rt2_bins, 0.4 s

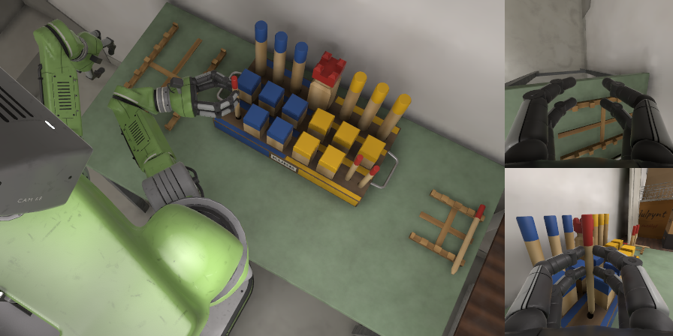R 469 2 195, 59 -81 0, -81 -59 0, 7, tips 18 -12 146, 18 12 146, -18 12 145, -18 -11 146. L 422 397 102, 37 17 -91, 93 -5 37, 38, tips 18 27 147, 18 -27 147, -18 -27 147, -18 27 146. Base. Camera 52 -308 1199, 26 17 -95, 50 -87 -2

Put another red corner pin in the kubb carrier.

0 129 128 121 129 127 128 255 128 128 128 128 128 128 128 128 128 128 128 128 128 128 128 128 128 128 179 128 128 128 128 128 128 128 128 128 128 128 128 128 128 128
